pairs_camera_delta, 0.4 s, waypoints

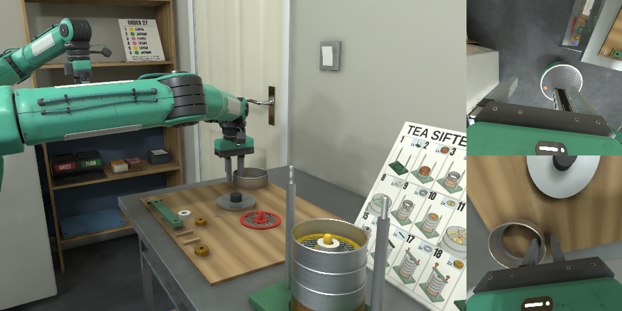R 4 66 1202, 2 96 27, -92 12 -38, 26. L -473 -177 1243, 2 97 26, 51 22 -83, 110. Base. Camera 419, -2 -97 -26

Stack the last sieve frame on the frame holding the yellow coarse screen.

R: position x=+0 y=+0 z=+0 grip=-26 | L: position x=+0 y=+0 z=+0 | base forward=+0 left=+0 turn_left=+0.0
